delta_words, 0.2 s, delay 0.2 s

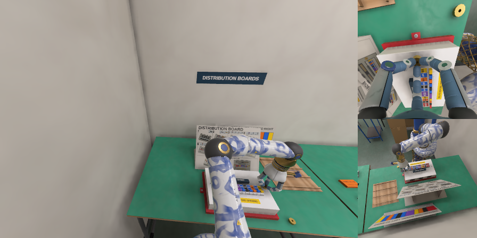R 457 617 362, -2 100 1, -66 0 -75, 10, tips 0 -13 145, 12 6 145, -12 6 145. Base. Camera 721, 0 51 86, 100 0 0

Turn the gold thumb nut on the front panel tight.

R away 1 ccw 36 open 18t500489503i507506503m492506502 B500500500
